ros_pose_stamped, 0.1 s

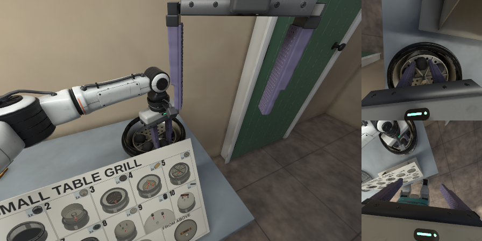R 371 -36 418, 0 0 -100, 0 -100 0, 128. L 555 119 108, 0 0 -100, -74 68 0, 46. Base. Camera 155 9 553, 77 8 -63, 10 -99 0
right_pose: {position: {x: 0.3713, y: -0.0357, z: 0.4182}, orientation: {x: 1.000, y: 0.000, z: 0.000, w: 0.000}}
right_gripper: {position: 0.1280}
left_pose: {position: {x: 0.5553, y: 0.1195, z: 0.1078}, orientation: {x: 0.402, y: -0.916, z: -0.001, w: 0.001}}
left_gripper: {position: 0.0463}
base: {forward: 0.0000, left: 0.0000, turn_left: 0.000}

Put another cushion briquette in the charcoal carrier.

right_pose: {position: {x: 0.3711, y: -0.0358, z: 0.4183}, orientation: {x: 1.000, y: 0.000, z: 0.000, w: 0.000}}
left_pose: {position: {x: 0.5522, y: 0.1302, z: 0.1388}, orientation: {x: 0.434, y: -0.901, z: -0.001, w: 0.001}}
base: {forward: -0.0001, left: 0.0000, turn_left: 0.000}
